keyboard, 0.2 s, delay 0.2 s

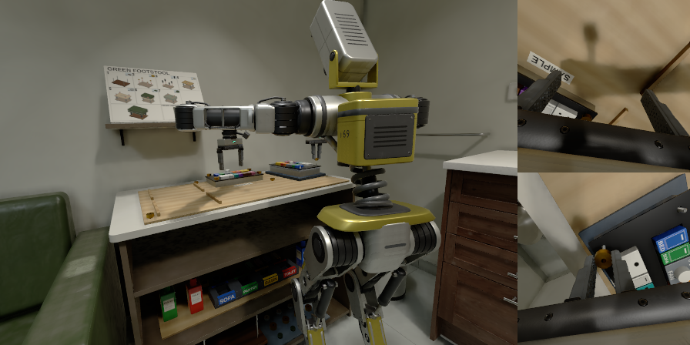R 314 156 1273, 0 100 0, -95 0 -30, 22. L -129 149 1030, 0 100 0, -63 0 -78, 110. Base. Camera 1075, -1 18 98, 100 4 0

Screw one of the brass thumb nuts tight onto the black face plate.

R> f8 x22
